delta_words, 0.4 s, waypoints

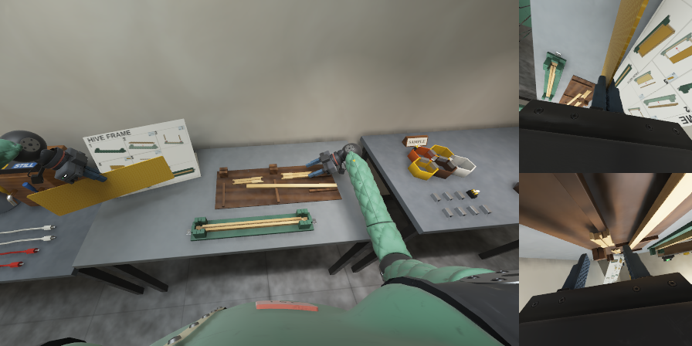R 256 755 643, -82 58 -2, 3 0 -100, 57. L -571 561 441, 39 90 19, -43 0 90, 2. Head -9 50. Camera 808, 0 77 64, 100 0 0

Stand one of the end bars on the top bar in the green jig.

R left 5 down 30 tipaway 0 L right 0 close 2
